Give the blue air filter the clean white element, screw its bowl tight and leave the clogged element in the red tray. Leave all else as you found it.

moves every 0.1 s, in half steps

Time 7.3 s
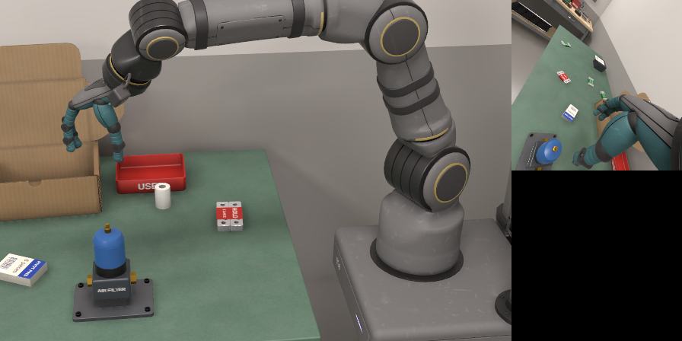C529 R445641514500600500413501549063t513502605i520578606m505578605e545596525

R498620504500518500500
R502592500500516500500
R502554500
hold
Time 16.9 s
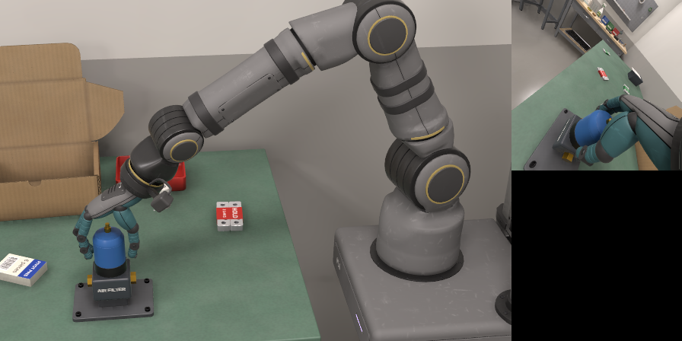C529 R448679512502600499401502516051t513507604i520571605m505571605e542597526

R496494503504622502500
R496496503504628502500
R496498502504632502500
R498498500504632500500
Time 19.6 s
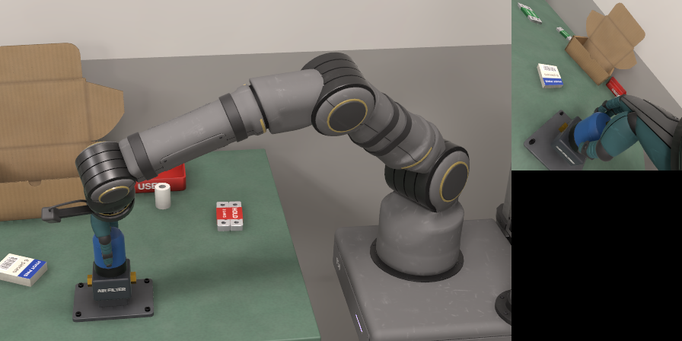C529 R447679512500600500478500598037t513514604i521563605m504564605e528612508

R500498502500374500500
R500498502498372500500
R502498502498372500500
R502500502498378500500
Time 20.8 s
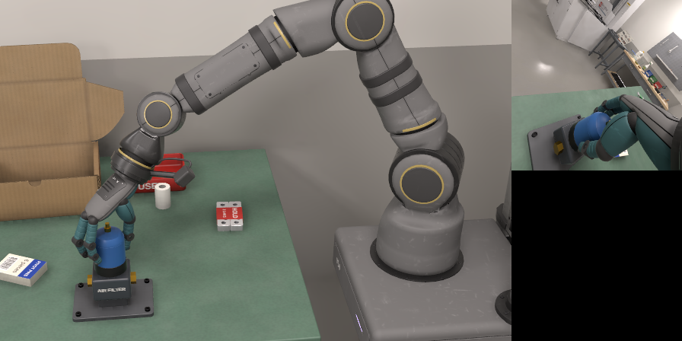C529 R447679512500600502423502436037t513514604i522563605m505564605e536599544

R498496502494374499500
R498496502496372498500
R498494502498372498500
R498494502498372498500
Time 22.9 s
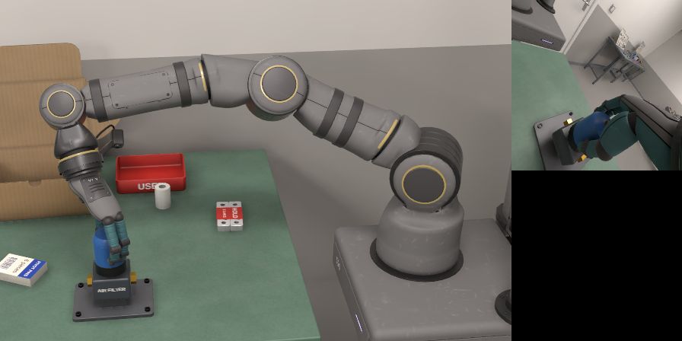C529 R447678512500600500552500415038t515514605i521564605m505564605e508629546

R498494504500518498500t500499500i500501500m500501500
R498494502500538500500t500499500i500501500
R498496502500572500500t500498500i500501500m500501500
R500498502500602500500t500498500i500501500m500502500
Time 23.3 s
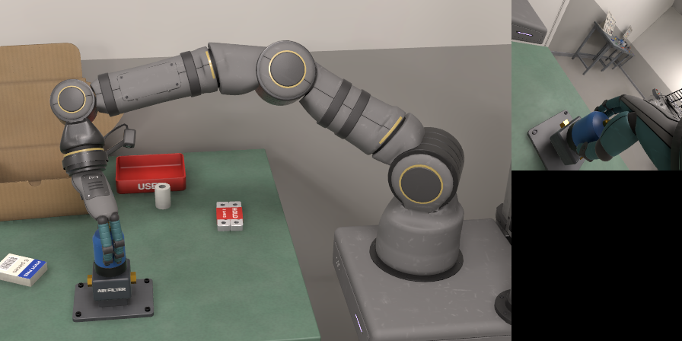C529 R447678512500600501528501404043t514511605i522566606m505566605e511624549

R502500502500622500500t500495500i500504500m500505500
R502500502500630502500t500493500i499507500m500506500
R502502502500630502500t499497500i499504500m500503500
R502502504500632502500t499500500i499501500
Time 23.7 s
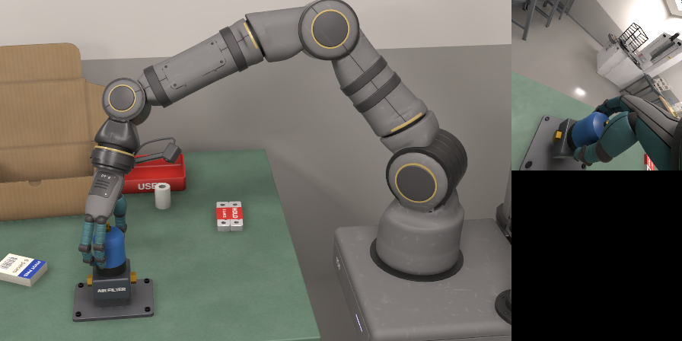C529 R447678512500600501463501407053t514506605i521572606m505571605e527607551

R502504504500632500500
R502502504500630500500t499502500
R500500502500620502500
R498496500500608504500
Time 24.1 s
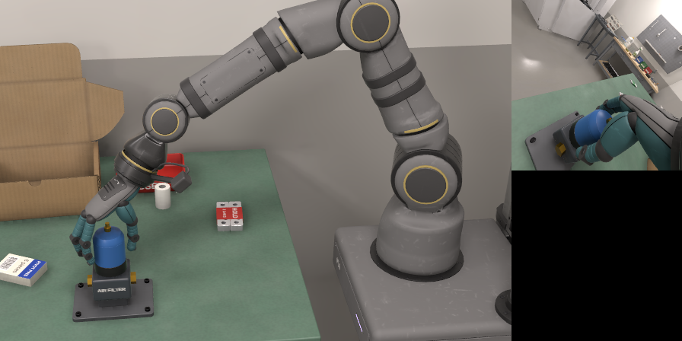C529 R447679513502600501406502465051t513508605i520571606m505571605e538598539

R498494498500602504500
R498494498500600502500
R498494500502604502500
R496496503502612502500
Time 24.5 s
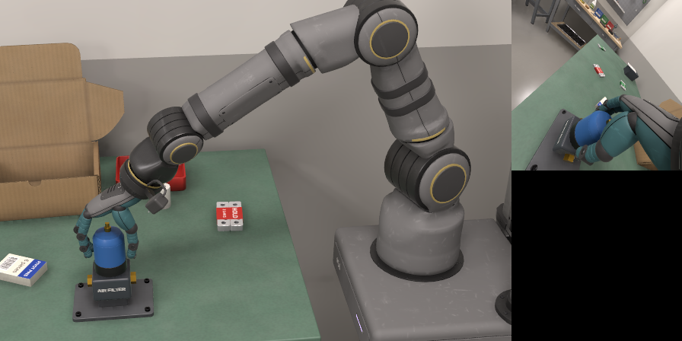C529 R448679512502600499403502524051t513508605i520571606m505571605e542597526

R496496503504622502500
R496496503504628502500
R498496502504630502500
R500498500504632500500
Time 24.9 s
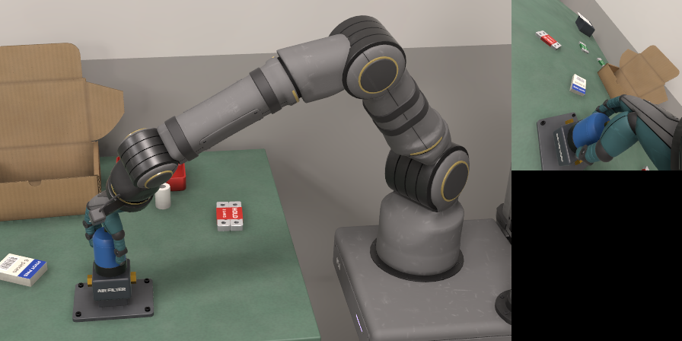C529 R447678513500600499445501583051t513508605i520571606m505571605e536603513

R500500500502630500500
R500500498502618498500
R502500500502602498500
R502500500502568498500
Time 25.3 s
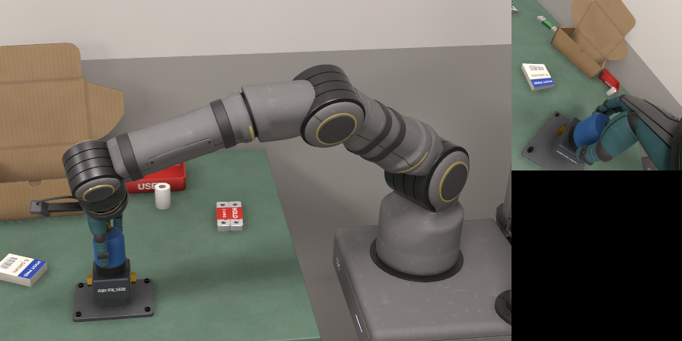C529 R447678512500600500510500600051t513508605i520571606m505571605e524617506

hold
R502500502500512500500
R500500502
hold
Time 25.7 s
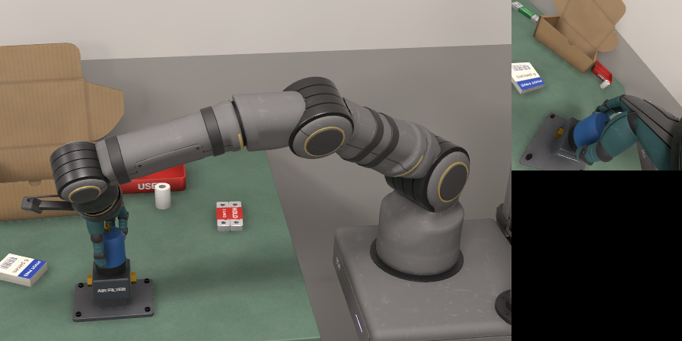C529 R447678512500600500519500598051t513508605i520571606m505571605e520622506

hold
Rm500498500
Rt500504500i500496500m500495500
R500498502500498500500m500495500
Rt500504500i500496500m500495500
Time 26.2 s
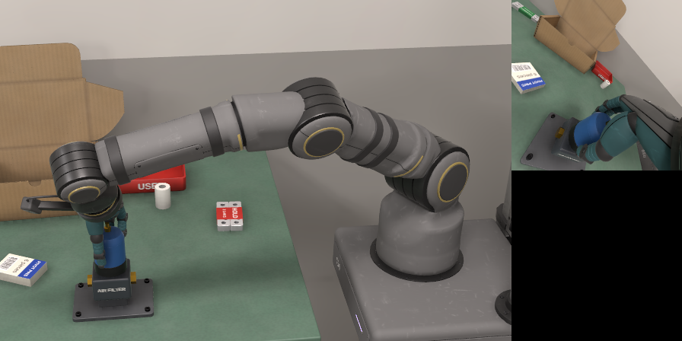C529 R447679512500600500519500598045t513510605i520568606m505567606e520622506

Rt500504500i500495500m500495500
R500500502500498500500t500499500i500495500m500499500
Ri500494500
R500500500500494500500t500507499i499497499m500496499
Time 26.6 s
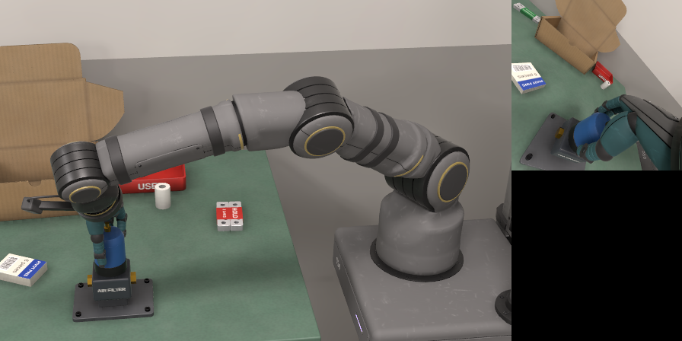C529 R447679513500600500518500598043t513510605i521564606m505566606e520621506

R500500500500476500500t501523496i499490498m500488497
R500498500500452500500t503536489i498483496m500482494
R500498502498420500500t504538487i498481495m500481493
R500498502498396500500t504539485i498479494m500479492
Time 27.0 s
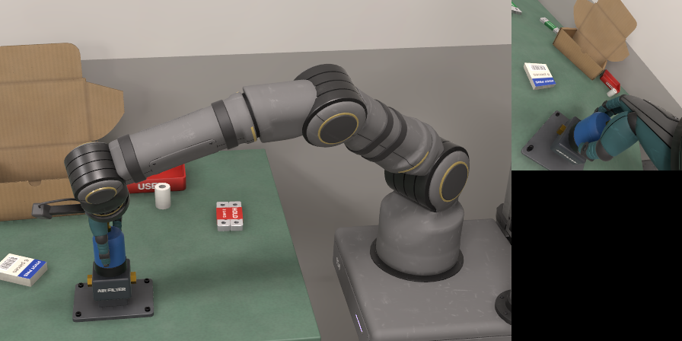C529 R447679512500600500494500600038t513513604i520564605m505564605e525615506

R500498502498380500500
R500498502500374500500
R500498502500372500500
R500498500500374500500
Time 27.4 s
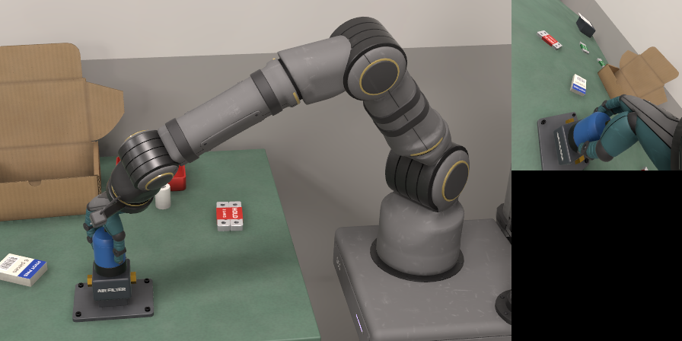C529 R447679512501600500429500571037t513513605i521563605m506563605e538602514

R500498500498378500500
R502500500498384500500
R502500502498392500500
R500500502498400502500
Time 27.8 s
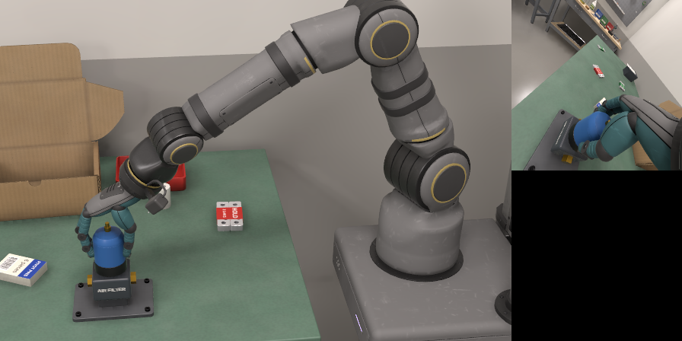C529 R447679512501600500401501516037t513514604i521563605m506564605e542596527

R500500502498404500500
R500500502498400500500
R500498502498392500500
R500498502496382500500
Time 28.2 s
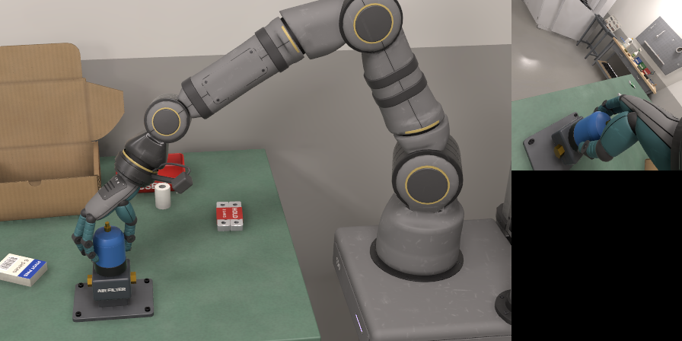C529 R447679512500600502409501458037t513514604i522564605m506564605e538598539

R500498502494376497500
R498496502494372497500
R498494502496372498500
R500494502498372500500
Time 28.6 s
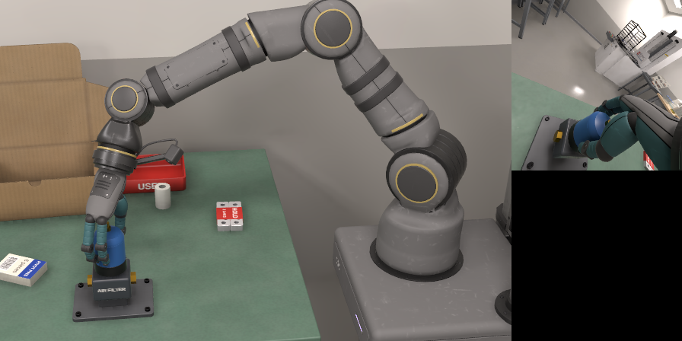C529 R447678512500600501470501405037t513514604i521563605m506564605e526608551

R500494502498374500500
R500494502498386498500
R500492502498402498500
R500492502500434498500
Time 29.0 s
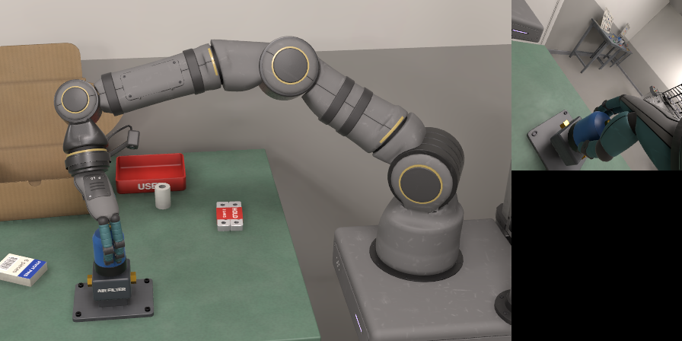C529 R447678512500600500538500407037t514514604i522564605m506564605e511624549

R500494502500464498500
hold
hold
hold
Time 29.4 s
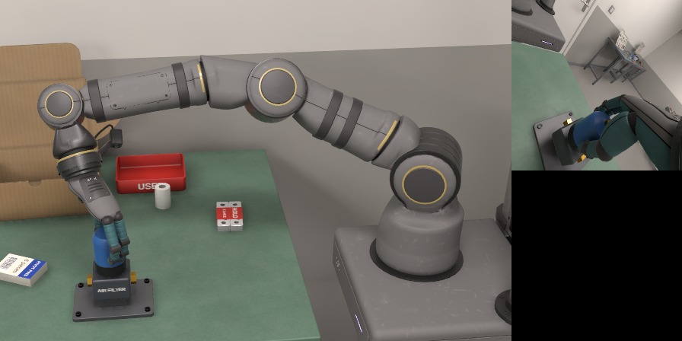C529 R447678512500600500552500415037t514514604i522564605m506564605e508629545

R500498502500500500500
hold
hold
hold
R500500502
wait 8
R500496502t501526493i497486497m499486496
R500492502500504500500t500506499i499497499m500497499
R500492502500518500500t500499500i500501500m500501500
R500494502500538500500t500499500i501501500m500501500
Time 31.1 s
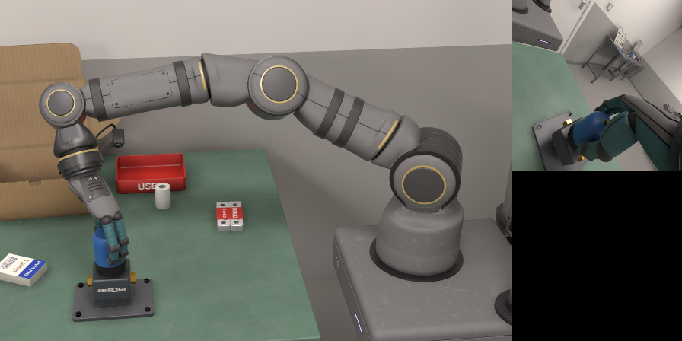C529 R447678512500600500547500412041t514512604i522566605m506566605e508628546

R500496502500572500500t500499500i500501500m500501500
R500498502500600502500t501498500i500502500m500502500
R502500502500622502500t500493500i499506500m500506500
R502500502500630500500t500495500i499508500m500507500
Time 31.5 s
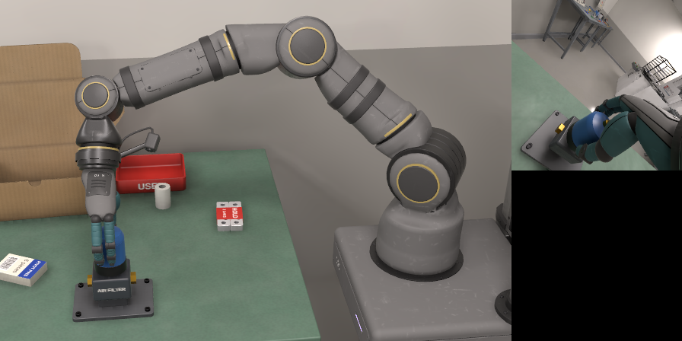C529 R447678512500600501491501400050t514507605i521570605m506570606e519615552

R502502502498632500500t499498500i499504500m500503500
R500502502500630500500t499501500i499499500
R502504502500630500500m500498500
R502502502502628500500
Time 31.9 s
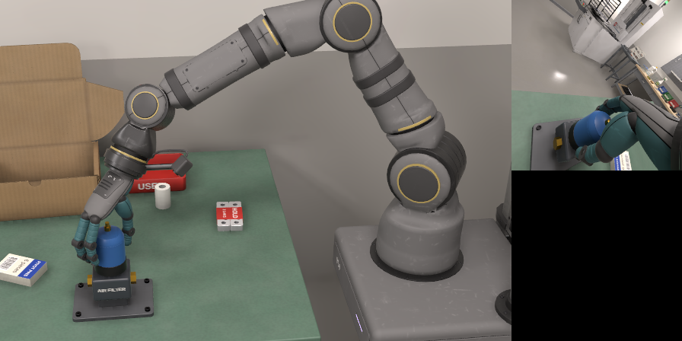C529 R447679512502600501424502435051t513507605i520571605m506571606e534601546

R500500500500620502500t500501500
R500496498500608504500
R498496498500600504500
R498496498502600502500
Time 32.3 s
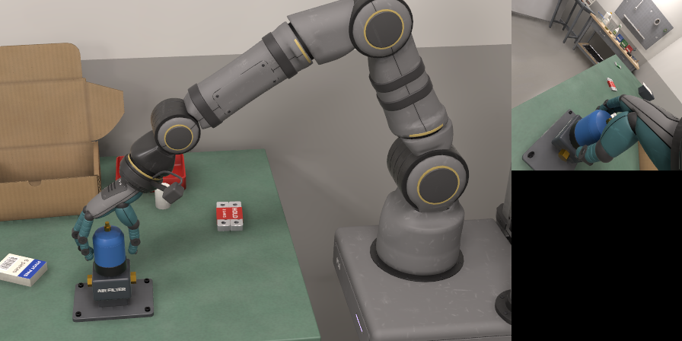C529 R448679512501600499400501494050t513508605i520571605m506571606e541596532

R496494500502602502500
R496494502504612502500
R496496502504620502500
R498496502504628500500
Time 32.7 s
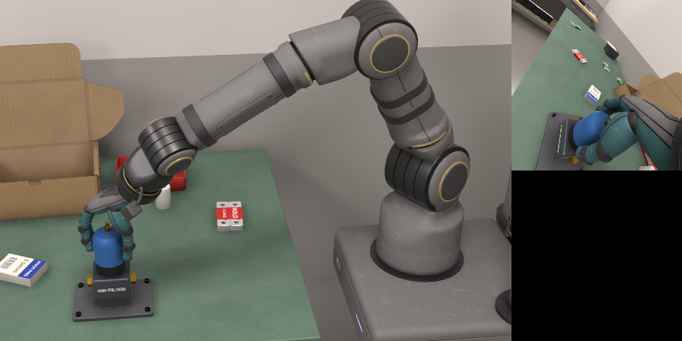C529 R447678512501600498418502557050t513508605i520571605m506571606e541599519

R498498500504630500500
R500498500504632500500
R500500498504630500500
R500500498502618498500
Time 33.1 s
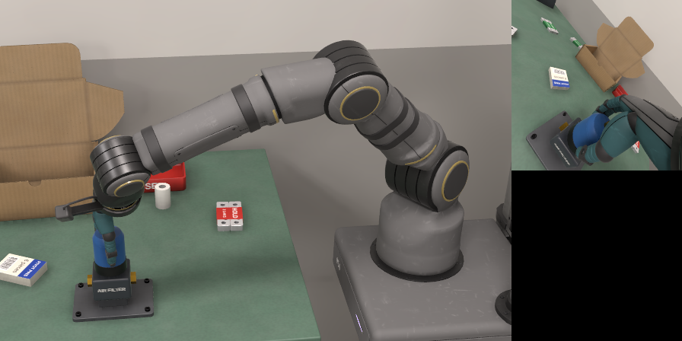C529 R447678513499600499481500598050t513508605i520571605m506571606e530610508

R500502498502600498500
R502500500500568498500
hold
hold
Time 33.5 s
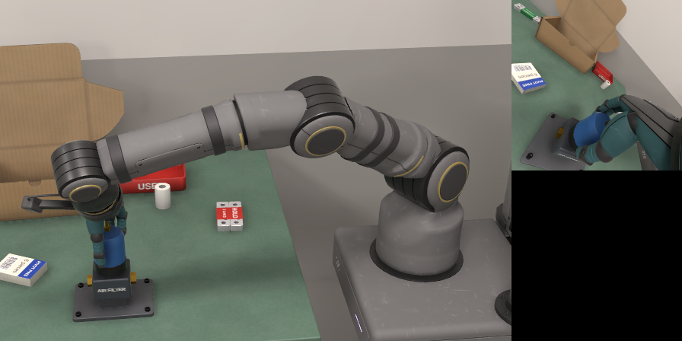C529 R447678512500600500519500598050t513508605i520571605m506571606e521621506

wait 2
Rt500502500i500498500m500498500
Rt500505500i500495500m500495500
Ri500495500m500495500
Rt500505500i500495500m500494500
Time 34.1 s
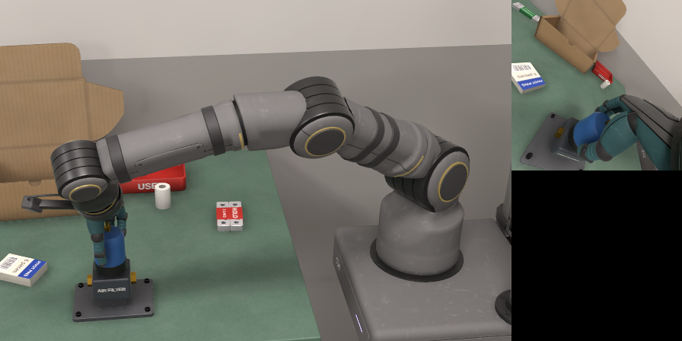C529 R447678512500600500519500598042t513511605i520566605m506566606e520621506

R500500502500498500500t499500500i500495500m500494500
Ri500499500m500499499
Rt501515498i499494499m499493498
R500500500500494500500t502531492i498487497m499487495
R500500500500476500500t504539486i498482495m499481493
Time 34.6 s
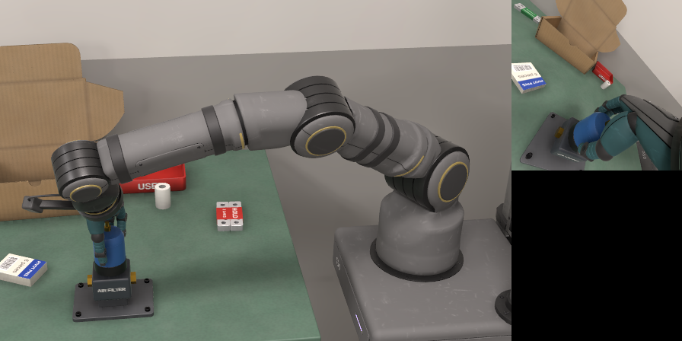C529 R447678512500600500517500598038t513513604i520564605m505564605e521621506

R500498502500452500500i498482495
R500498502500422500500t503538486i498480495m500480493
R500498502500396500500
R500498502500380500500
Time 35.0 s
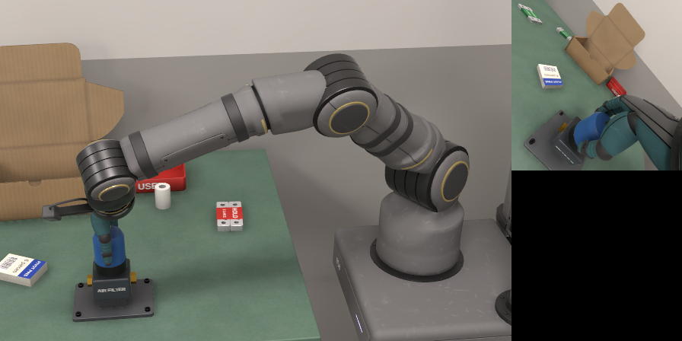C529 R447678512500600500478500598037t514514605i519563605m505564605e529612507

R500498502500374500500
R500500502500372500500
R500500502500372500500
R502500502500378500500
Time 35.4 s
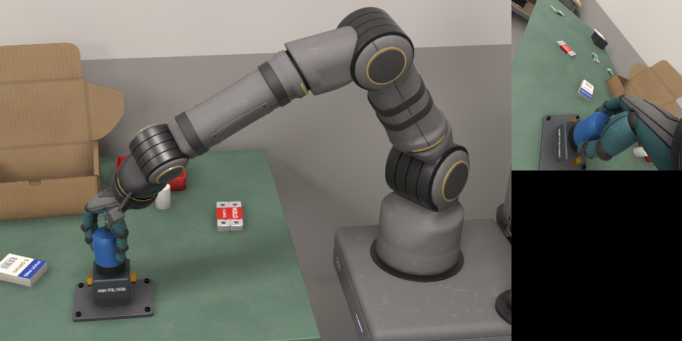C529 R447678512501600500417501556037t514514605i520563605m505564605e540600517

R502500502498384500500t501538485
R502500502498392500500
R500500504498398500500
R500500504500402500500
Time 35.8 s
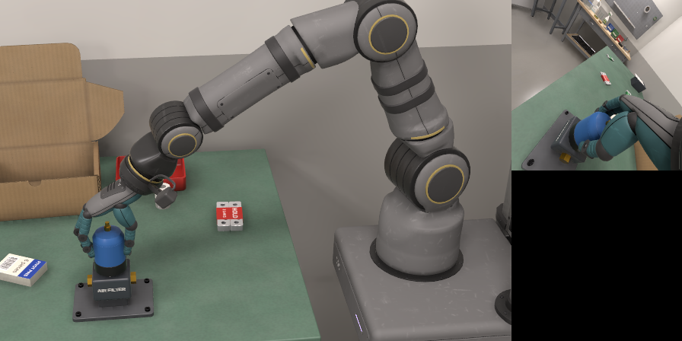C529 R447678512501600500400501493037t513515604i520564605m505564605e542596530

R500500504500398500500
R498500504498392500500
R498498504496384500500
R498498502494378499500
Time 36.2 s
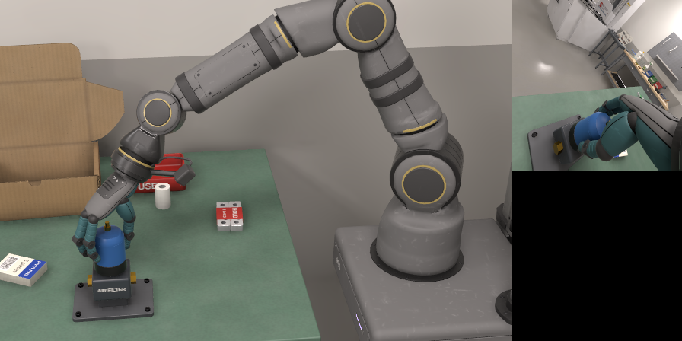C529 R448678512500600502423502436037t513515604i520564605m505564605e536599542

R498496502494374497500
R498496502496372498500
R496494502496372498500
R498494502498372498500
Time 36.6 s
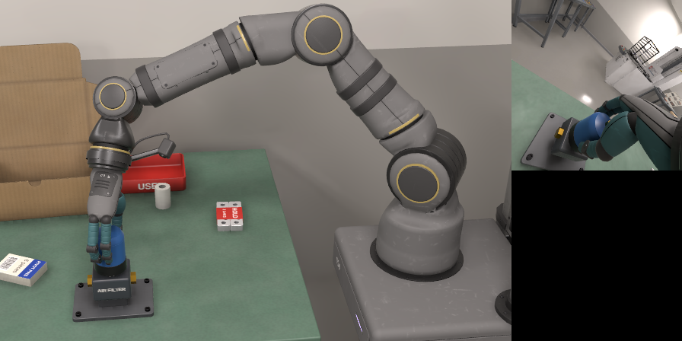C529 R448678512500600501478501402037t513514604i520563605m505564605e522611551

R498494502498384498500
R498494502498400498500
R498494502498432498500
hold
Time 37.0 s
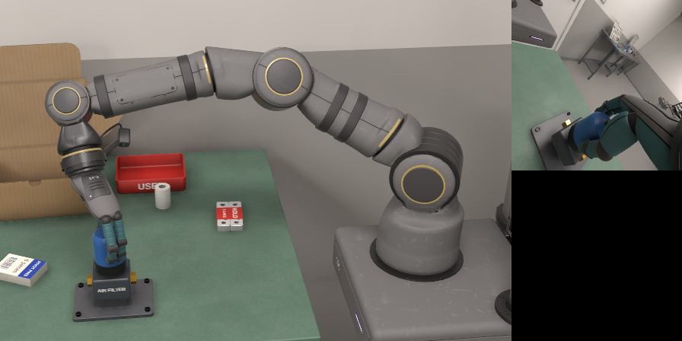C529 R447678512500600500547500412037t514514605i520564605m505564605e509627546

hold
R500494502t500538485
hold
hold
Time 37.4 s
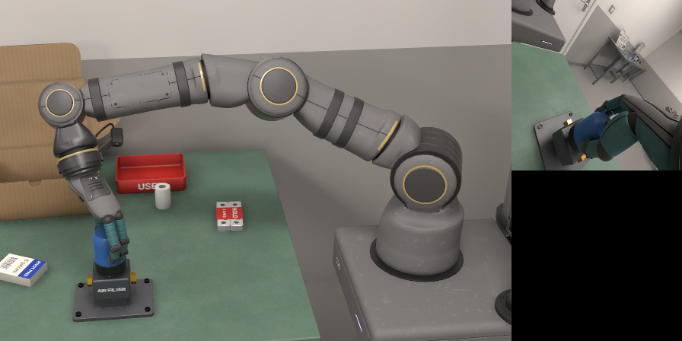C529 R447678512500600501552500415037t514514604i520564605m505564605e508628545

R500500500500500500500
hold
hold
hold
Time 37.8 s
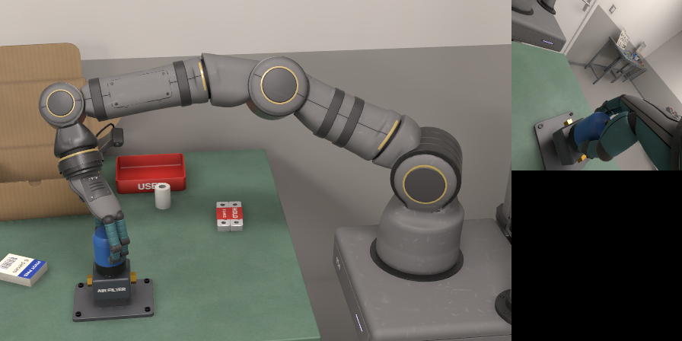C529 R447678512500600501552501415037t513514604i520564605m505564605e508628545

R500500500500500500500
hold
hold
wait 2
R498496500498502498500t499522495i499489498m500489497
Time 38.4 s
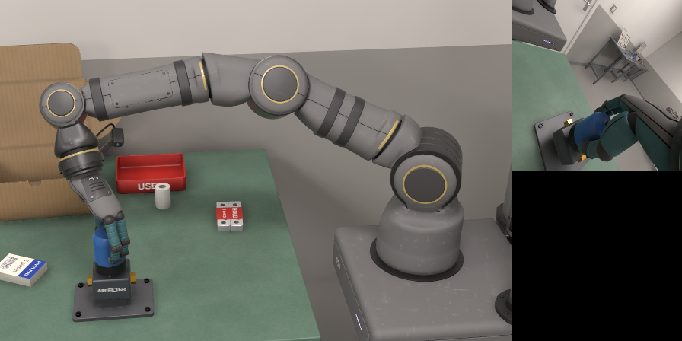C529 R448678512499600501553501415037t513514604i520564605m505564605e508628545

R498494502498506498500t500502500i500499500m500499500
R498494502498520498500t500499500i500501500m500501500
R498494502498540498500t500499500i500502500m500501500
R498496502500574500500t500499500i499502500m500502500
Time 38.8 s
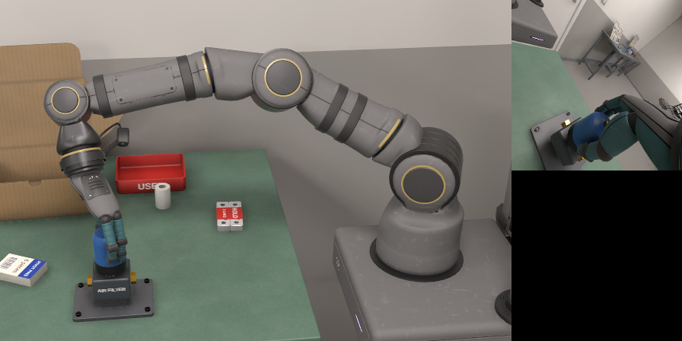C529 R447677512500600500540500408043t513511605i520566605m505566606e510626546

R500498502500608500500t500498500i499502500m500502500
R502500502500630500500t500493499i500507500m500507500
R502500502498640500500t500494500i500505500m500505500
R502502504498642500500t500497500i500502500m500502500
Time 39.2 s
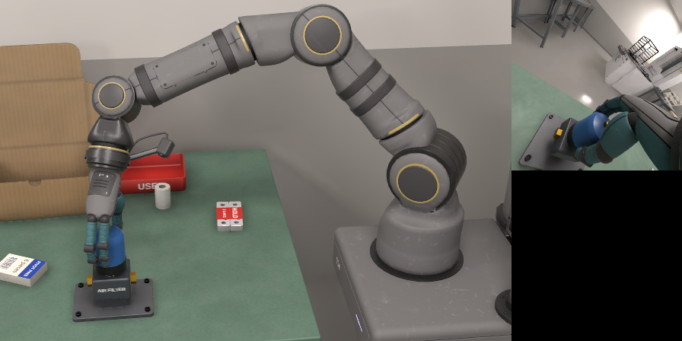C529 R447678512500600501478501402053t513506604i520571606m505571606e524609550

R500502504500640500500t500501500i500499500
R502502504500630500500
R500500502500620500500t500502500
R500498502500610502500
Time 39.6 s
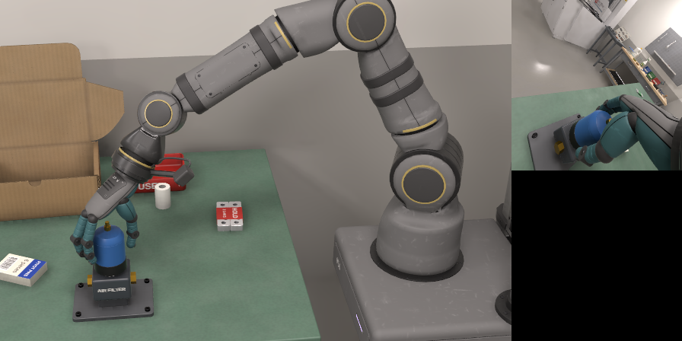C529 R448679513502600501411502454051t513507604i520571606m505571606e537598541

R498498500500604502500
R498496498500600502500
R498496498500604502500
R496496500502614502500
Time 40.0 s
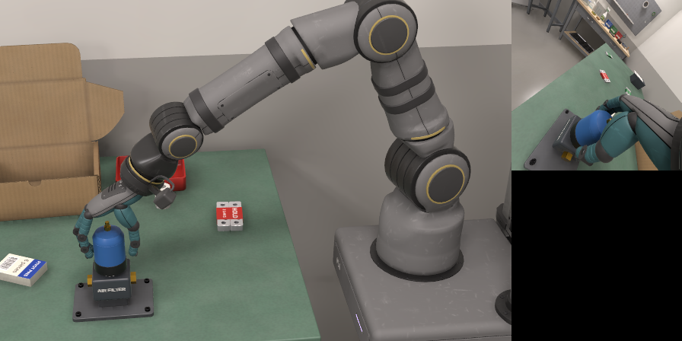C529 R448679512502600499401502512051t513507604i520571606m505571606e542596528

R496496502504624502500
R494494503504634502500
R496494503504638502500
R498496502504642502500
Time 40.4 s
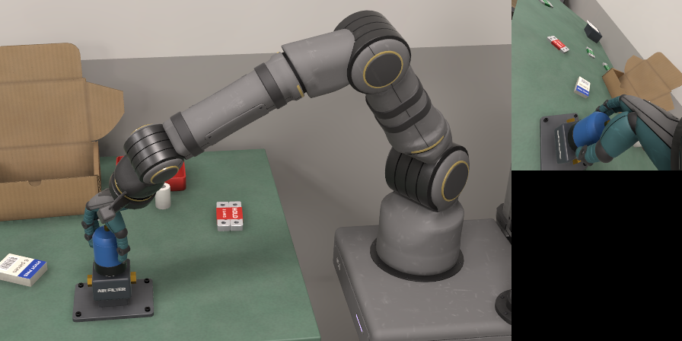C529 R447678513501600498437502578051t513507604i520571606m505571606e538602515

R500498500504642500500
R500500500504642500500
R500500498502634498500
R500502498502618498500
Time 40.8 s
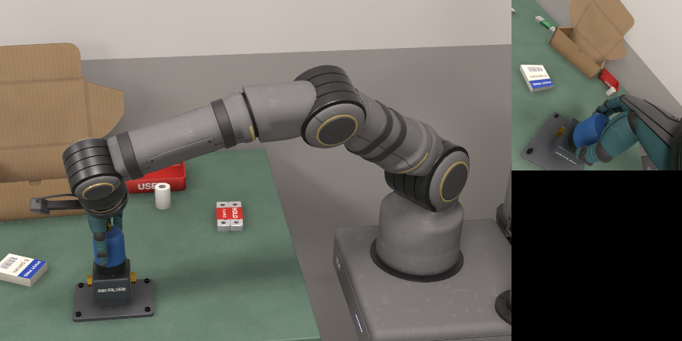C529 R447678512499600500514500599051t513507604i520571606m505571606e524617506

R502502498500590498500
R504502500500552498500
R504500500500524498500
hold
